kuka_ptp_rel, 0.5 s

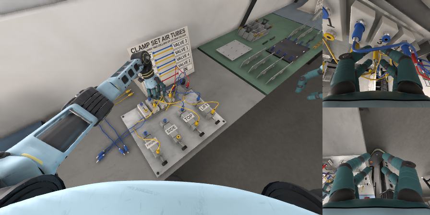R joints 103 75 -98 66 -83 101 -43, 444 -546 286, -8 12 -99, -83 -56 0, 25, tips 19 -20 131, 19 21 131, -19 20 131, -19 -21 131. L joints 60 -1 -44 33 -117 91 -5, 551 20 101, -24 -39 -89, 88 -47 -3, 17, tips 19 17 131, 19 -17 131, -19 -17 131, -19 16 131. Torso joints 810. Base. Head 2 57. Camera 124 -1 656, 54 2 -84, 3 -100 0

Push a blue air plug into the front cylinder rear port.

R: PTP_REL {A1 -0.01, A2 0.10, A3 0.00, A4 0.18, A5 0.00, A6 -0.05, A7 0.07}
R: GRIP(24.6)
L: PTP_REL {A1 -4.63, A2 7.66, A3 3.56, A4 21.14, A5 -1.50, A6 9.04, A7 10.67}
L: GRIP(26.6)
L: SET_thumb({thumb_x 0.0, thumb_y 6.9, thumb_z 0.4})
L: SET_index({index_x 0.0, index_y -6.7, index_z 0.2})
L: SET_middle({middle_x 0.0, middle_y -5.5, middle_z 0.2})
L: SET_ring({ring_x 0.0, ring_y 6.5, ring_z -0.1})
